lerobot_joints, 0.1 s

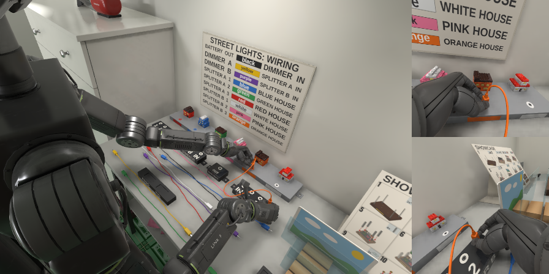R joints 4 12 -16 92 -27 -43 112, 578 -196 45, 69 41 -60, 51 -86 0, 0, tips 15 31 104, 14 49 105, 5 38 53, -9 36 47, -19 35 43. L joints 37 4 -43 55 12 -25 80, 660 -21 46, 27 -70 -66, -93 -36 0, 0, tips 15 -32 104, 13 -50 105, 6 -38 53, -9 -36 47, -18 -35 43. Torso joints 752. Base. Camera 101 -437 701, 48 63 -62, 82 -57 5
{"right_j1.pos": 4.4, "right_j2.pos": 11.8, "right_j3.pos": -16.5, "right_j4.pos": 92.4, "right_j5.pos": -26.7, "right_j6.pos": -42.8, "right_j7.pos": 111.7, "right_grip.pos": 0, "right_thumb_x.pos": 14.7, "right_thumb_y.pos": 31.3, "right_thumb_z.pos": 103.9, "right_index_x.pos": 14.3, "right_index_y.pos": 49.2, "right_index_z.pos": 104.7, "right_middle_x.pos": 5.5, "right_middle_y.pos": 37.6, "right_middle_z.pos": 52.8, "right_ring_x.pos": -8.7, "right_ring_y.pos": 35.7, "right_ring_z.pos": 46.9, "right_little_x.pos": -18.6, "right_little_y.pos": 35.2, "right_little_z.pos": 43.0, "left_j1.pos": 36.5, "left_j2.pos": 4.0, "left_j3.pos": -42.9, "left_j4.pos": 54.8, "left_j5.pos": 11.6, "left_j6.pos": -24.8, "left_j7.pos": 79.7, "left_grip.pos": 0, "left_thumb_x.pos": 15.3, "left_thumb_y.pos": -31.7, "left_thumb_z.pos": 103.6, "left_index_x.pos": 13.4, "left_index_y.pos": -49.6, "left_index_z.pos": 104.8, "left_middle_x.pos": 5.6, "left_middle_y.pos": -37.8, "left_middle_z.pos": 52.8, "left_ring_x.pos": -8.6, "left_ring_y.pos": -35.6, "left_ring_z.pos": 46.9, "left_little_x.pos": -18.2, "left_little_y.pos": -35.0, "left_little_z.pos": 42.5, "t1.pos": 751.7, "forward.pos": 0.0, "left.pos": 0.0, "turn_left.pos": 0.0}

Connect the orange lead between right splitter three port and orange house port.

{"right_j1.pos": 4.7, "right_j2.pos": 11.3, "right_j3.pos": -16.6, "right_j4.pos": 90.7, "right_j5.pos": -27.2, "right_j6.pos": -42.2, "right_j7.pos": 112.0, "right_grip.pos": 0, "right_thumb_x.pos": 16.9, "right_thumb_y.pos": 59.3, "right_thumb_z.pos": 89.1, "right_index_x.pos": 19.3, "right_index_y.pos": 21.7, "right_index_z.pos": 88.9, "right_middle_x.pos": 5.4, "right_middle_y.pos": 37.7, "right_middle_z.pos": 53.2, "right_ring_x.pos": -8.8, "right_ring_y.pos": 35.8, "right_ring_z.pos": 46.6, "right_little_x.pos": -18.2, "right_little_y.pos": 34.7, "right_little_z.pos": 43.0, "left_j1.pos": 36.8, "left_j2.pos": 3.4, "left_j3.pos": -43.2, "left_j4.pos": 52.5, "left_j5.pos": 12.0, "left_j6.pos": -23.8, "left_j7.pos": 79.4, "left_grip.pos": 0, "left_thumb_x.pos": 17.2, "left_thumb_y.pos": -59.0, "left_thumb_z.pos": 89.1, "left_index_x.pos": 19.6, "left_index_y.pos": -20.6, "left_index_z.pos": 88.9, "left_middle_x.pos": 5.5, "left_middle_y.pos": -37.3, "left_middle_z.pos": 53.0, "left_ring_x.pos": -8.7, "left_ring_y.pos": -35.8, "left_ring_z.pos": 46.7, "left_little_x.pos": -17.9, "left_little_y.pos": -35.0, "left_little_z.pos": 42.4, "t1.pos": 750.6, "forward.pos": -0.2, "left.pos": 0.1, "turn_left.pos": 0.0}
